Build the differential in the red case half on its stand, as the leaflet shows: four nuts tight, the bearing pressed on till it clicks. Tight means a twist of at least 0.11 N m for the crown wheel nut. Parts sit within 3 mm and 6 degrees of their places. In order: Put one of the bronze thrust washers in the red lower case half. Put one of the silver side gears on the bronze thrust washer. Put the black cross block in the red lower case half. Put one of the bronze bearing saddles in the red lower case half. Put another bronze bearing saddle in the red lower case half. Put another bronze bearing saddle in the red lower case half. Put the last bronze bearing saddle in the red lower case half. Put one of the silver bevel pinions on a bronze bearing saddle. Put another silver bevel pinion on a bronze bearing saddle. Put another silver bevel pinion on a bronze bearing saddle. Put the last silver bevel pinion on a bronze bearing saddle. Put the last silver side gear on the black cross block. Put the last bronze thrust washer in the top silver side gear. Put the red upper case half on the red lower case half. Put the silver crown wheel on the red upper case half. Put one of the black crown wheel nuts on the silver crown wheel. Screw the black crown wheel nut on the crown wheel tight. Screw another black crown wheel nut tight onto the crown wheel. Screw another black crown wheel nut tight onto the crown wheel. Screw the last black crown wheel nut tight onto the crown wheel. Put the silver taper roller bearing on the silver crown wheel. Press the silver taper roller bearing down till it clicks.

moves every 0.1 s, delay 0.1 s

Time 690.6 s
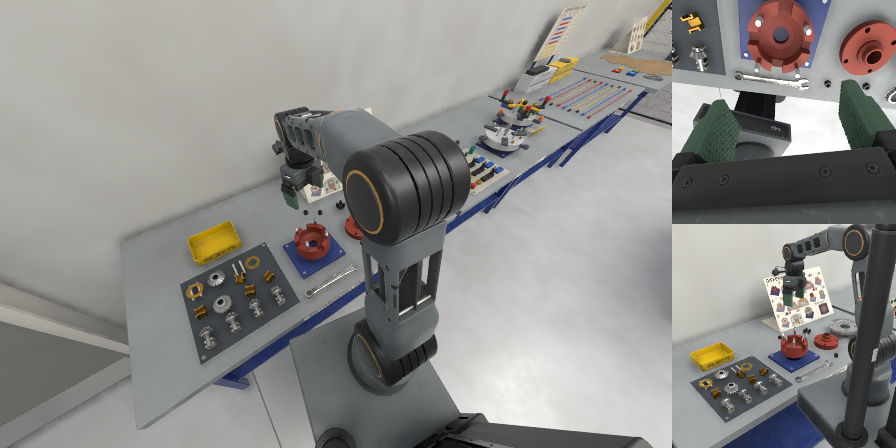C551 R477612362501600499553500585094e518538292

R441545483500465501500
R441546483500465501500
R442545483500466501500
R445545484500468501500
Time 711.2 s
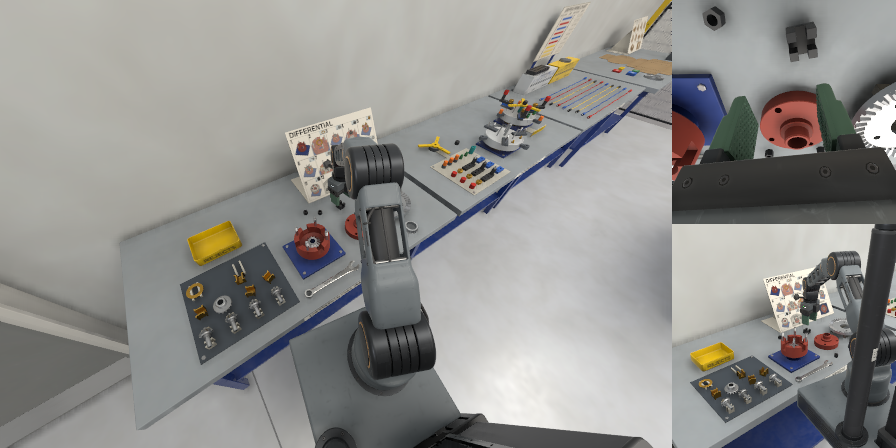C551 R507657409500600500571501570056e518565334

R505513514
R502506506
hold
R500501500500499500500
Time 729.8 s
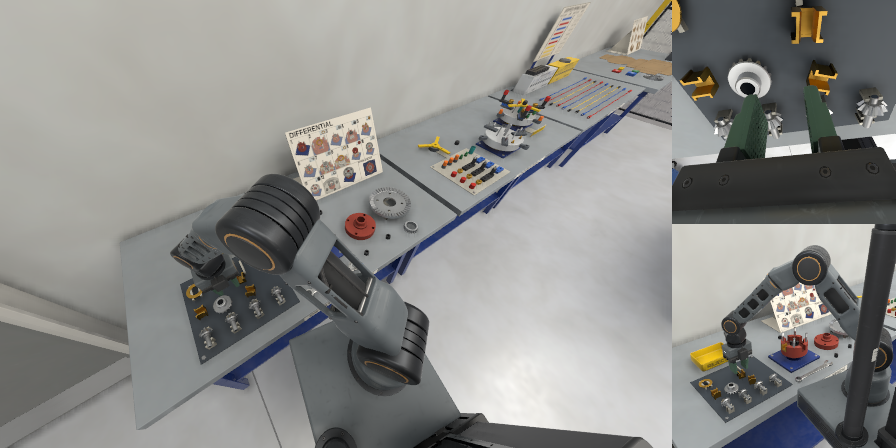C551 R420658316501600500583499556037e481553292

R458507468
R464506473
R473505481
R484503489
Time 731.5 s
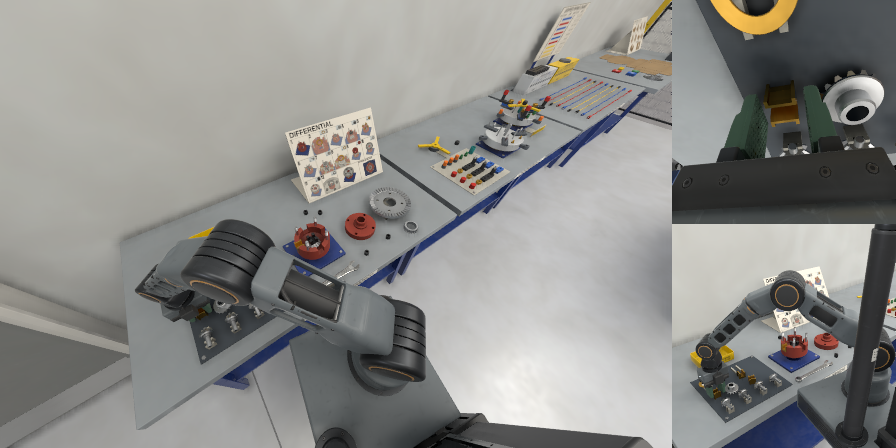C551 R400672303500600500583500556037e464570288

hold
hold
R500500500500500500463
hold
hold
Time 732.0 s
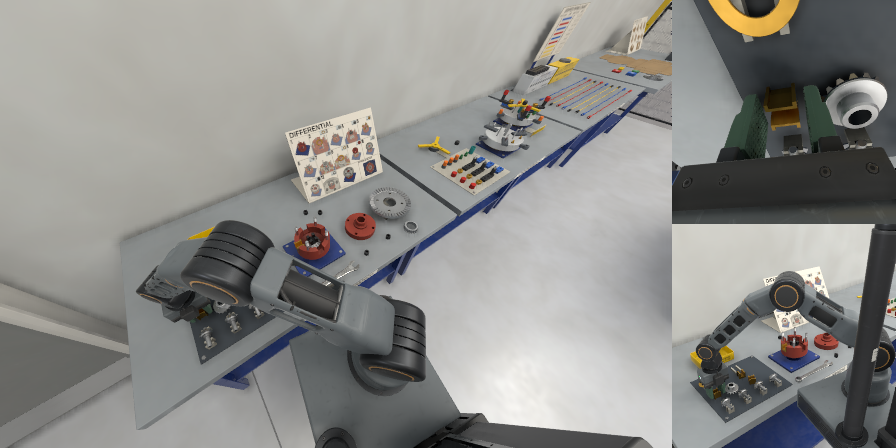C551 R400673303500600500583500556037e464570288

hold
hold
hold
R500499500
R500496500
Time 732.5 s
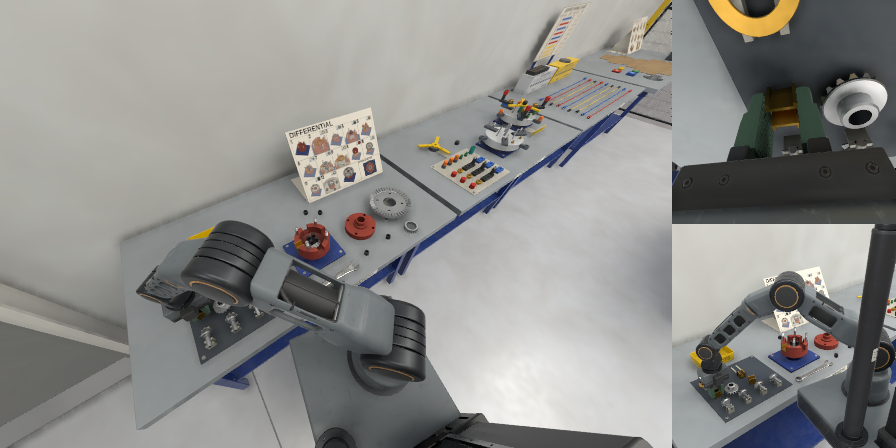C551 R400673303500600500583500556025e464570288

R500489500
R501479500
R504469503
R510461507
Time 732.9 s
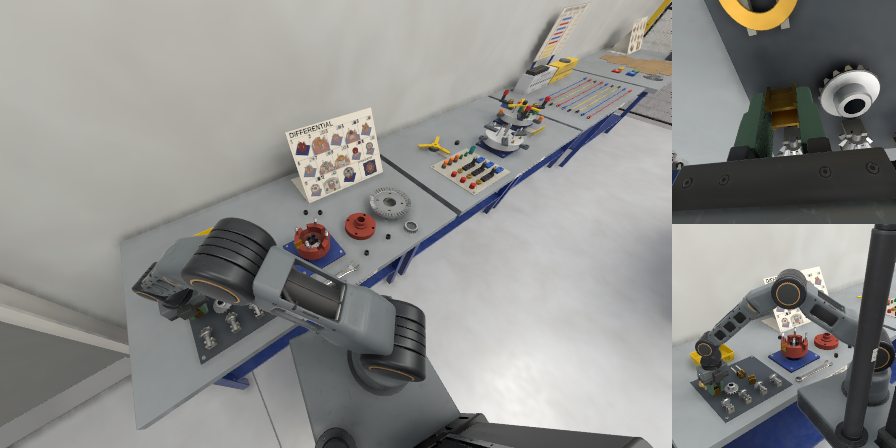C551 R400670303500600500583500556025e466568288

R519460513500500501500
R530463521500500502500
R539473528500500502500
R545484532500500502500
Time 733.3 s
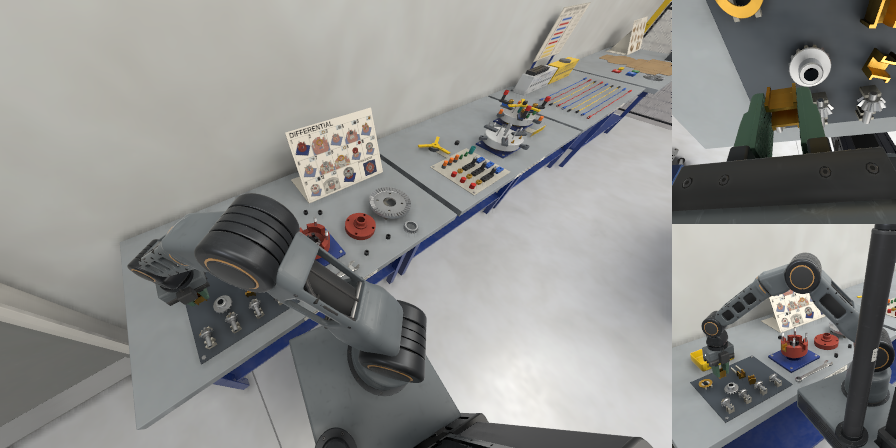C551 R408651309498600500583502556025e477556288

R547493533500500502500
R548497534501500502500
R548499534501500502500
R548500533500500502500
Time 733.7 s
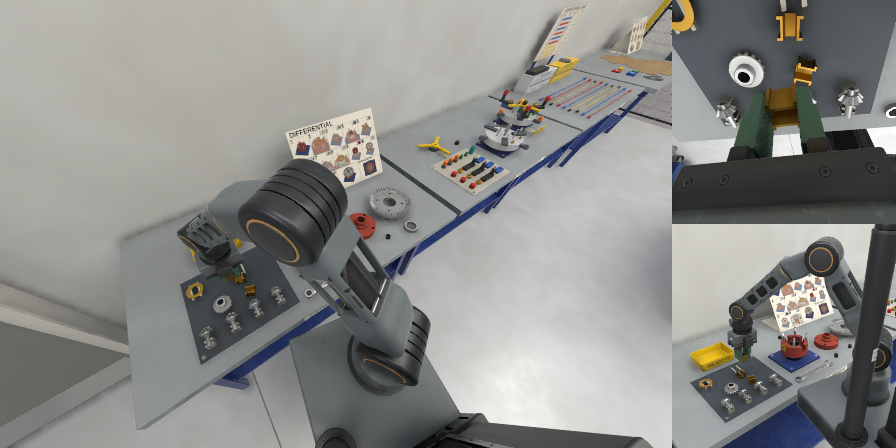C551 R429647323494600500582505556025e491546292

R548501534500500502500
R547500534501500502500
R547500534501500502500
R548500533500500502500
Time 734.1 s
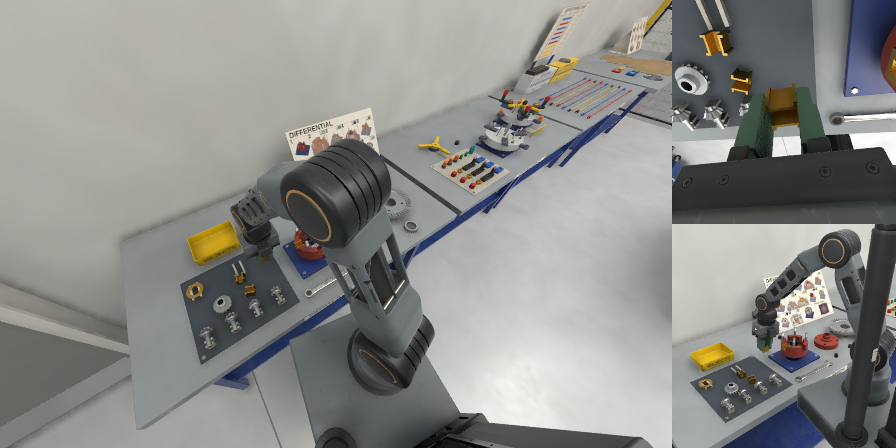C551 R447647336490600500582508557025e503542295

R548500534500500502500
R548500534501500502500
R548500534501500502500
R548501533500500502500
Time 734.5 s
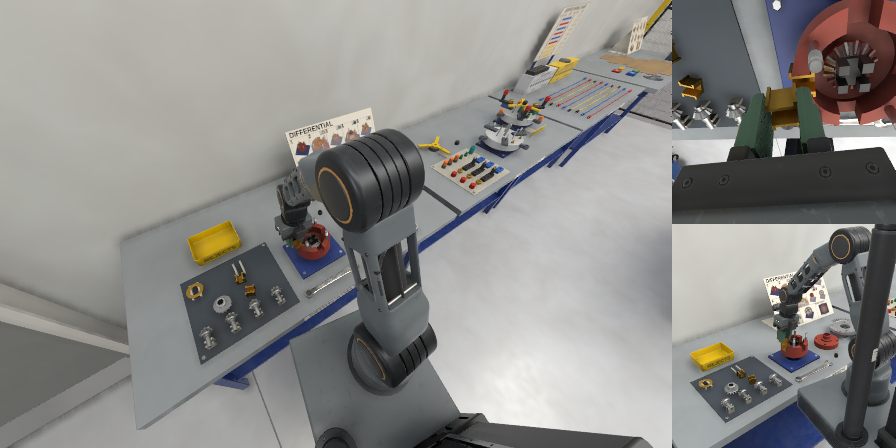C551 R471647352486599500582512557025e511541299

R544501530500500502500
R536502526
R525504518501500501500
R514506510
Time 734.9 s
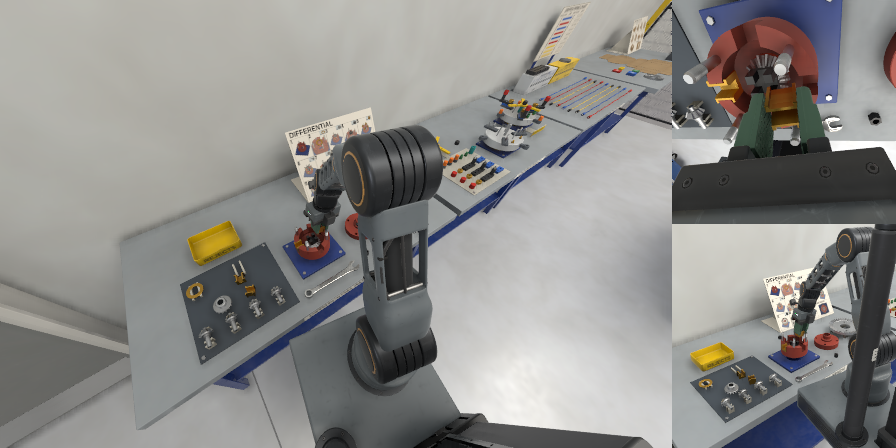C551 R489647365482598500581515557025e517542305

R506506504
hold
hold
hold
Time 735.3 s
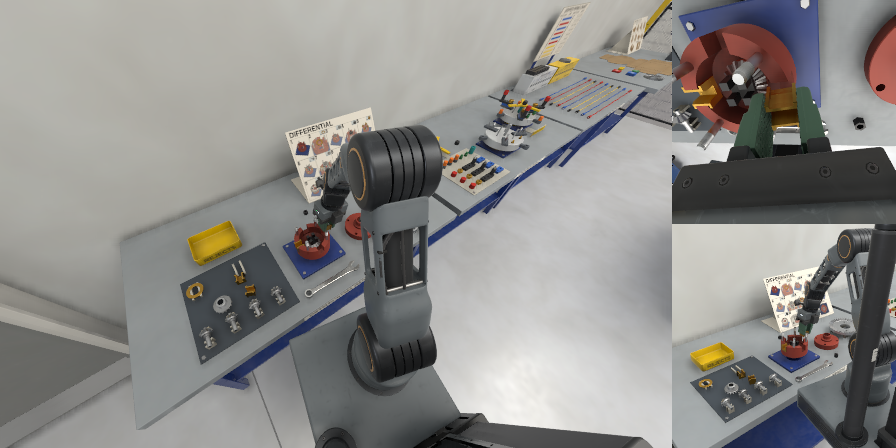C551 R493649368481598501581515557025e519543307

R499500500
R497501500
R497502500
R499503500500501499500
R500503500
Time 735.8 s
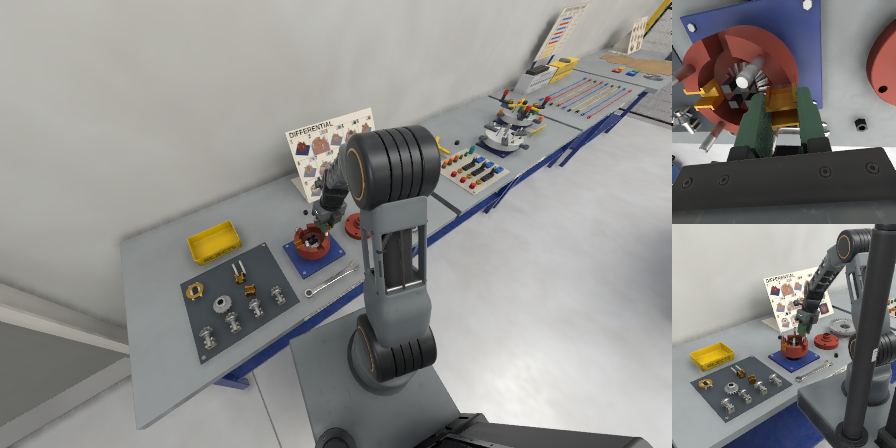C551 R492650368481598501581515557025e518544308

R500503500
R500503499
R500502498
R500500498
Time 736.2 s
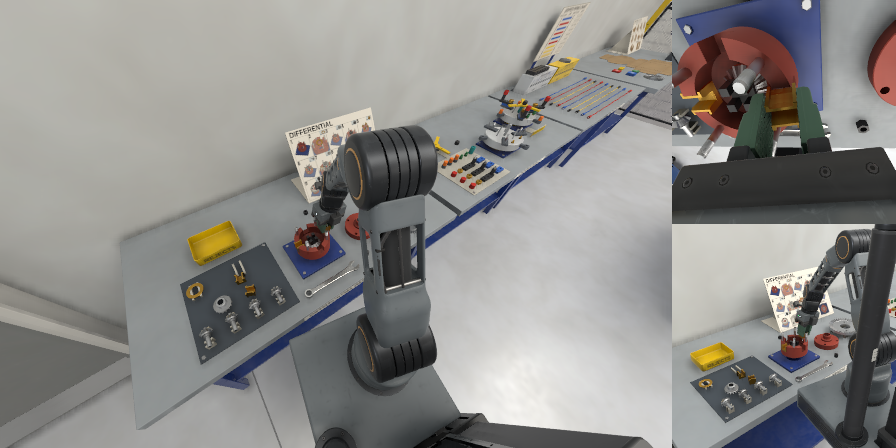C551 R492651368482598501582514556025e518544309

R500499498
R499500498500500499500
R499501498499500496500
R499502498499500493500
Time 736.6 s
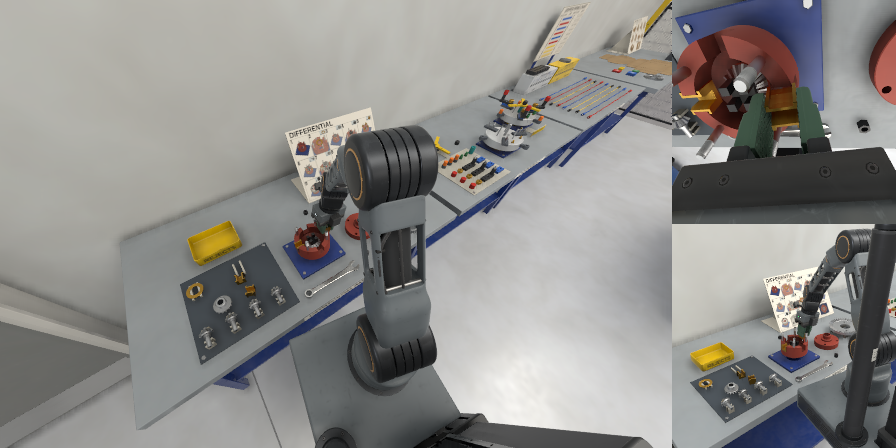C551 R492651367483599501582513556025e517544308

R498503499499500492500
R498504499499500492500
R499505500499500493500
R499506500499500495500
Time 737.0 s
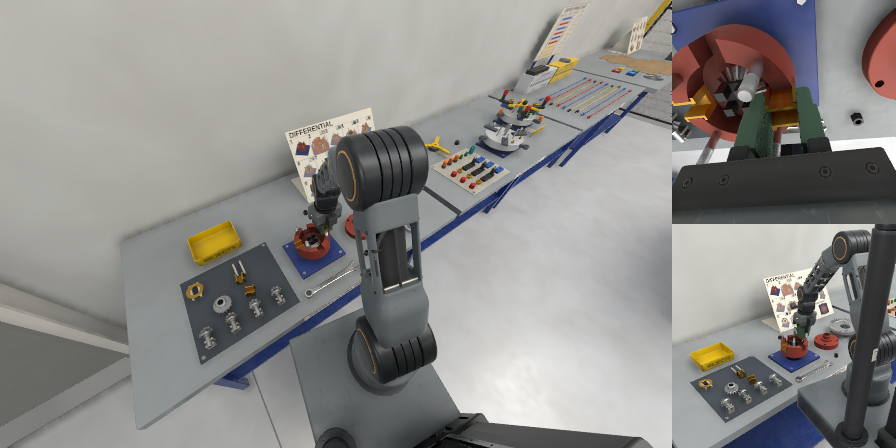C551 R491653367495600501583503556025e515545309

R499506500
R499505500
R500505500499500500500
R500505500
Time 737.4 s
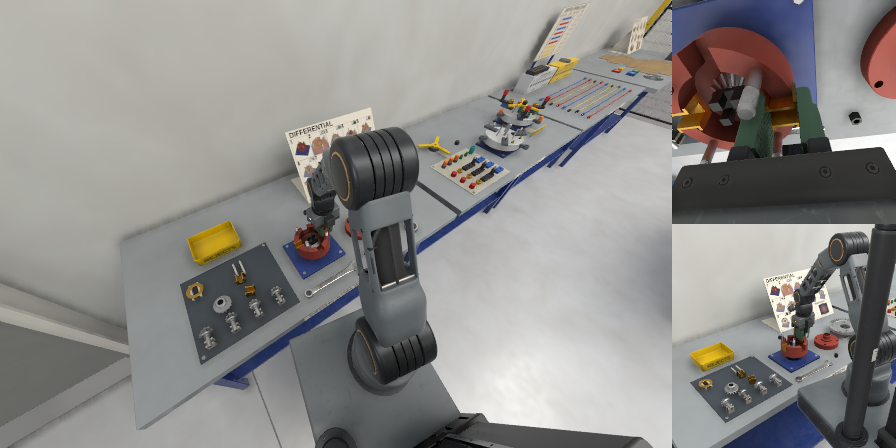C551 R491655367500600500583500556025e513546311

R500505500500500500500
R500504500
R500504500
R499504500
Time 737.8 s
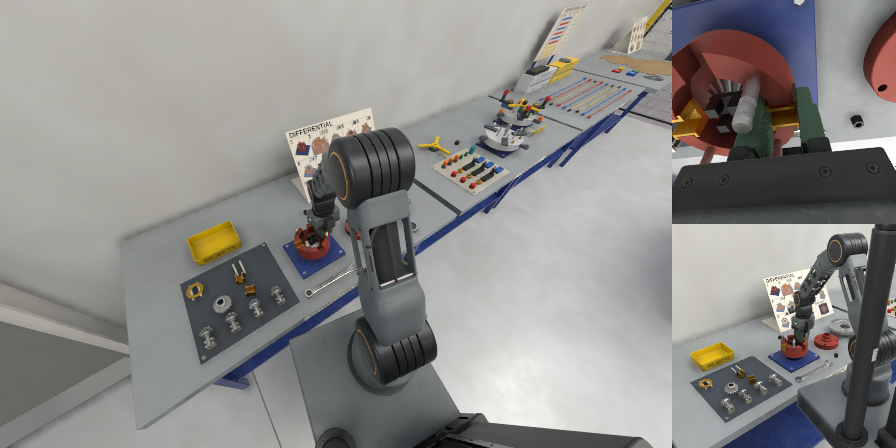C551 R491657367500600499583500556025e513547312

hold
hold
R500500500
hold
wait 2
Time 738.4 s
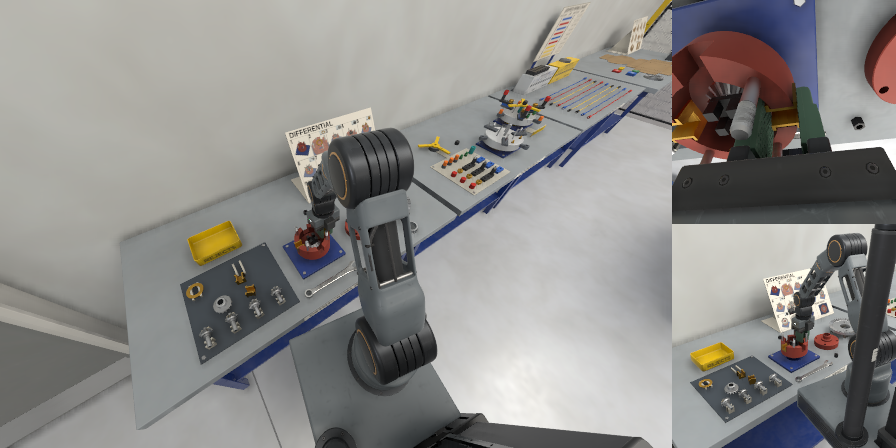C551 R491658367500600500583500556025e512548313

R500500500500500500512
hold
hold
hold
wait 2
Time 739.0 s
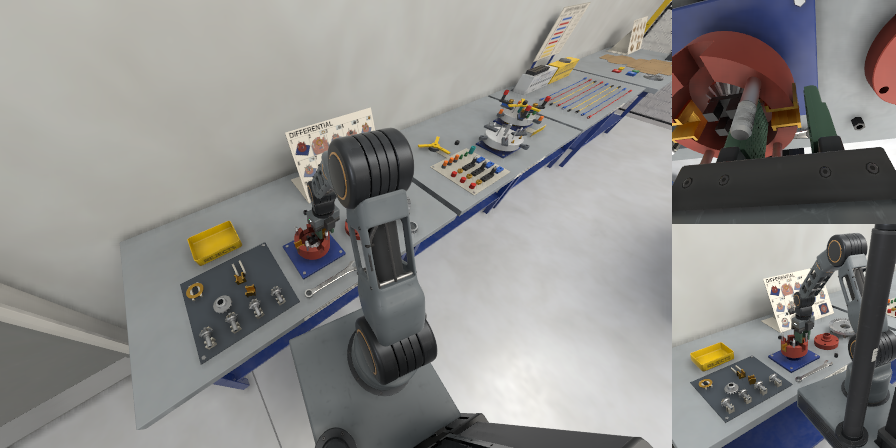C551 R491658367500600500583500556037e513548313

hold
R500498500
R500493500
R499483500
R496475498500498500500
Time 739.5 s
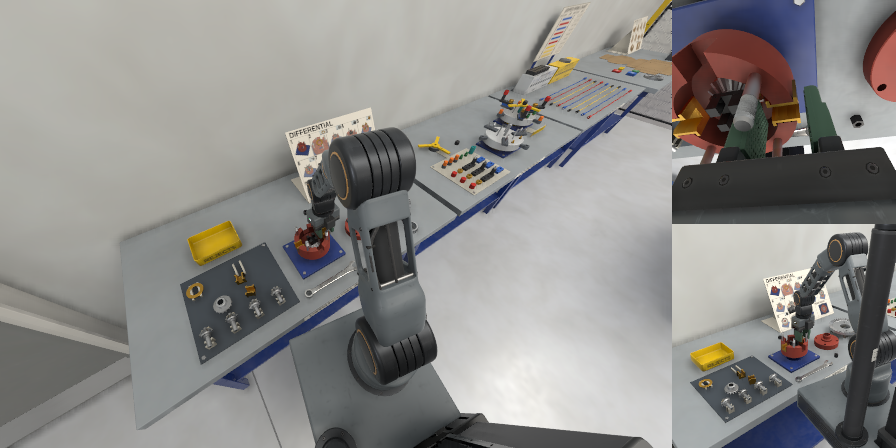C551 R491656367500600500583500556037e513547312

R489469494500493500500
R480470489500487500500
R468477483500481500500
R458487478500475500500
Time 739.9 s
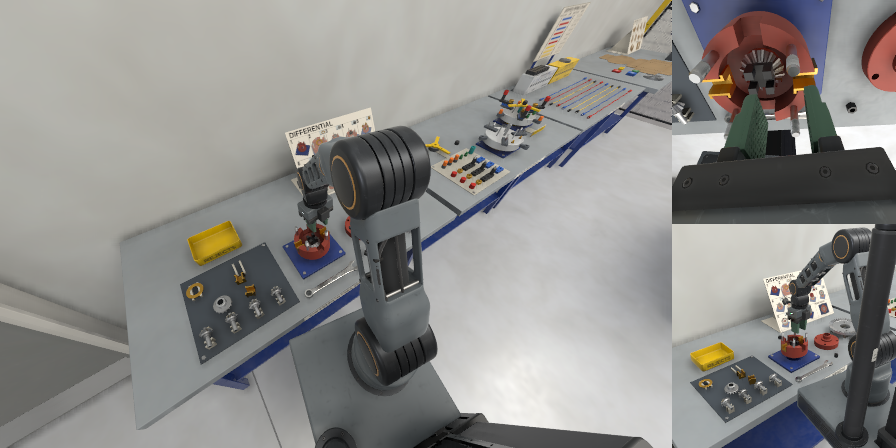C551 R484643364500600500573500568037e514543304

R452497475500471500500
R450505474500470500500
R450513473500470500500
R450519473500469500500
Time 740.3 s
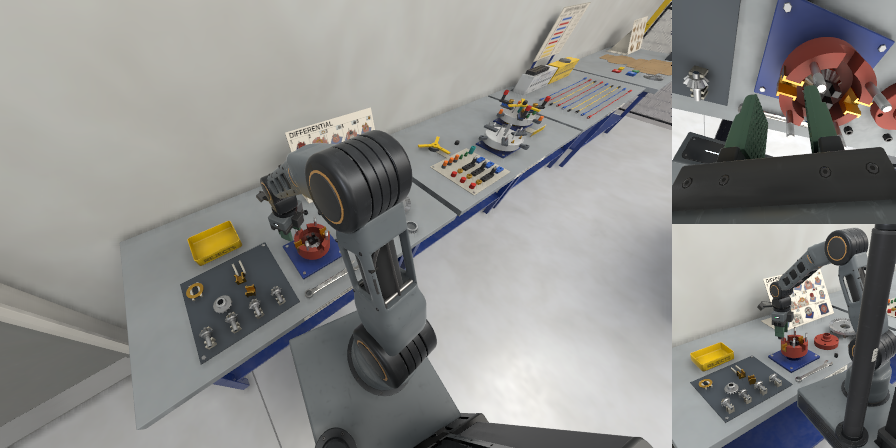C551 R463642353500600500538500593037e507542300

R450523474500469500500
R450526474499470500500
R451526474499471501500
R454525475500472501500
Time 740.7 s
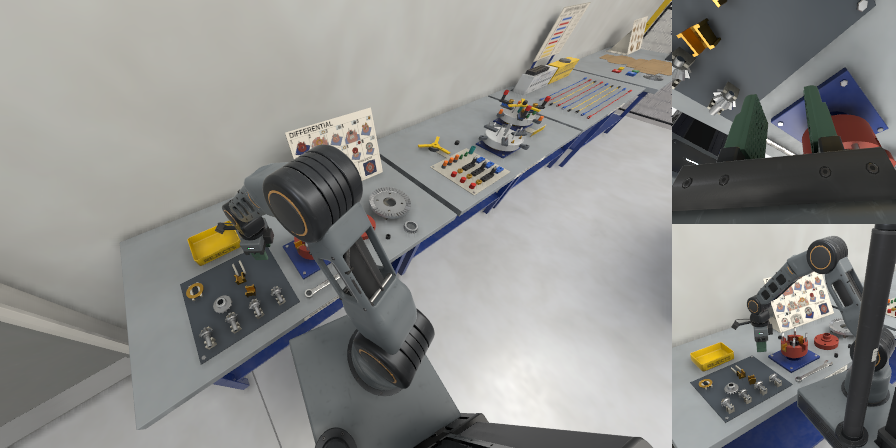C551 R444651343501600500497500600037e494548301

R462521479500476501500
R471516485500482501500
R483509491500490501500
R493504496500495500500
